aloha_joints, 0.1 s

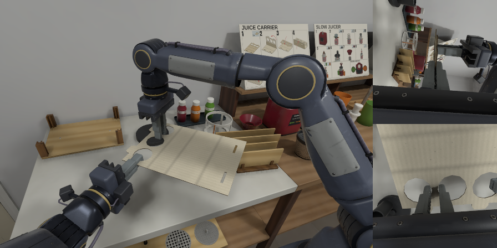R joints -34 54 -2 47 -16 95 1, 534 37 206, -7 -5 -100, -55 84 0, 14. L joints 52 29 38 123 85 53 118, 470 133 195, 54 -84 1, 7 5 100, 1. Torso joints 479. Base. Camera 91 246 569, 69 -46 -56, -53 -84 5
[0.915, 0.511, 0.664, 2.150, 1.484, 0.919, 2.057, 0.01, -0.586, 0.937, -0.028, 0.826, -0.273, 1.650, 0.015, 0.12, 0.479, 0.000, 0.000, 0.000]

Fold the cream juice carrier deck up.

[0.916, 0.511, 0.664, 2.150, 1.483, 0.920, 2.058, 0.00, -0.585, 0.938, -0.028, 0.825, -0.273, 1.652, 0.014, 0.36, 0.479, 0.000, 0.000, 0.000]
